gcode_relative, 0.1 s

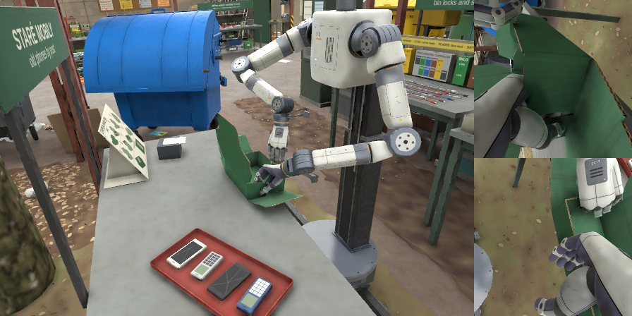R 312 10 885, -22 -25 -94, 62 71 -34, 57, tips 15 11 125, 21 83 126, 4 83 125, -13 85 122, -28 86 109. L 477 150 833, 69 -6 -72, 9 100 1, 0, tips 15 -36 124, 22 -48 125, 4 -49 125, -12 -48 122, -27 -49 110. Base. Camera 866 1117 1499, -26 -85 -45, -94 32 -6

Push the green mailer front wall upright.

T1 G91 G1 X0.0 Y-20.3 Z1.1 A-0.6 B0.5 C3.6 S63.9
